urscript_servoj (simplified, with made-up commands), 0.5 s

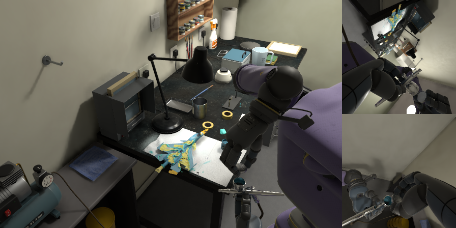R joints 133 1 -75 65 76 -96 61, 587 35 424, 4 5 -100, 100 4 5, 22, tips 17 22 106, 26 59 106, 7 59 106. L joints 84 23 -62 62 -4 84 -81, 580 57 346, -23 -46 86, 45 73 51, 4, tips 16 -30 105, 26 -50 106, 7 -50 106. Torso joints 204. Camera 905 391 891, -32 -75 -58, -91 40 -2
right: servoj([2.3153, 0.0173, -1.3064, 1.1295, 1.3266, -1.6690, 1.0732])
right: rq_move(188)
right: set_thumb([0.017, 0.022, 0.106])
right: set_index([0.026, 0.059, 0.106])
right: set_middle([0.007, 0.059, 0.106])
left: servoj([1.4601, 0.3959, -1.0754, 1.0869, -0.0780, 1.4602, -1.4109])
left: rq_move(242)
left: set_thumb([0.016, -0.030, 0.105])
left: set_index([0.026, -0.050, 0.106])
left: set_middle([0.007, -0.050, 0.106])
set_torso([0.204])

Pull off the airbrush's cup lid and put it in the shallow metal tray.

right: servoj([2.5039, 0.2279, -1.4042, 1.3886, 1.5294, -1.7908, 1.2070])
right: rq_move(234)
right: set_thumb([0.017, 0.030, 0.104])
right: set_index([0.026, 0.053, 0.104])
right: set_middle([0.007, 0.056, 0.105])
left: rq_move(255)
left: set_thumb([0.022, -0.065, 0.085])
left: set_index([0.026, -0.024, 0.090])
left: set_middle([0.007, -0.035, 0.099])
